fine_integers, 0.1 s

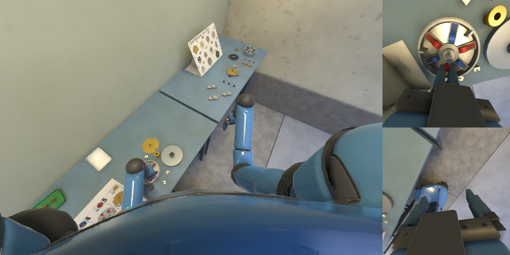R 475 -324 179, 0 0 -100, 0 -100 0, 94. L 294 196 67, 0 0 -100, 28 -96 0, 11. Base. Camera 97 -11 895, 50 -8 -86, -17 -99 0
47474,-32357,17904,31407,1,35,9400,29444,19649,6731,31078,4408,9,1068,0,0,0

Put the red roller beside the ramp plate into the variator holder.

47472,-32362,17912,31407,0,41,9400,29373,19763,6306,31065,4409,20,0,-5,6,-4
